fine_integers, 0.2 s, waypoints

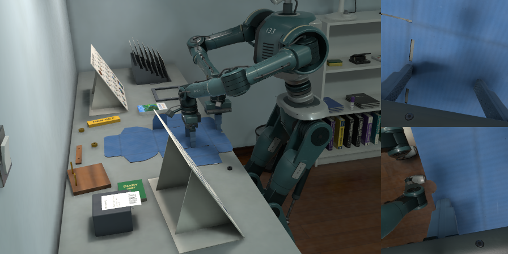R 313 -29 15, 0 0 -100, 100 0 0, 0. L 456 61 15, 0 0 -100, 0 -100 0, 99. Base. Camera 750 1673 786, -17 -90 -40, -98 20 -4
31271,-2919,1477,22230,22195,92,0,45642,6114,1481,-31399,2,3,9919,0,0,0

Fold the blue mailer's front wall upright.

29814,-2623,1477,22334,22278,98,0,45644,6105,92,-31335,-2,101,10000,-10,10,1
